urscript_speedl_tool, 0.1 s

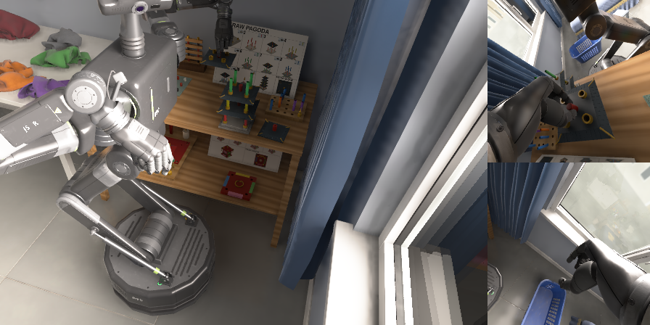R -160 597 572, 0 100 -1, 99 0 -16, 23, tips 15 20 125, 15 73 125, 7 44 74, -10 40 66, -22 39 59. L -46 754 1436, 0 100 0, -1 0 100, 4, tips 15 -33 124, 16 -59 126, 7 -45 63, -10 -42 57, -22 -41 51. Base. Camera 1757, 6 70 71, 100 -8 0

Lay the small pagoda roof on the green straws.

speedl(in_tool([0.000, 0.000, 0.000, 0.00, 0.00, 0.00]), a=5) # right
rq_move(193) # right
set_thumb([0.000, 0.000, 0.000]) # right
set_index([0.000, 0.000, 0.000]) # right
set_middle([0.000, 0.000, 0.000]) # right
set_ring([0.000, 0.000, 0.000]) # right
set_little([0.000, 0.000, 0.000]) # right
speedl(in_tool([-0.088, -0.157, -0.146, 0.00, 0.00, 0.00]), a=5) # left
rq_move(255) # left
set_thumb([0.000, 0.000, 0.000]) # left
set_index([0.000, 0.000, 0.000]) # left
set_middle([0.000, 0.000, 0.000]) # left
set_ring([0.000, 0.000, 0.000]) # left
set_little([0.000, 0.000, 0.000]) # left
set_base([0.000, 0.000, 0.00])
